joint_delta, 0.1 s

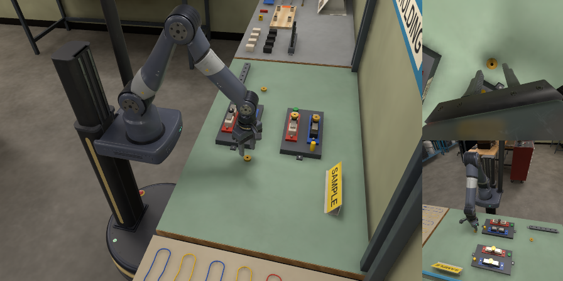R joints -2 41 97 0 42 -141, 482 15 900, 0 0 -100, -60 -80 0, 45. Torso joints 546. Base. Camera 657 -912 1816, -24 70 -67, 96 27 -6

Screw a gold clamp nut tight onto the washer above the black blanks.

R498508499495493504500 B500500500
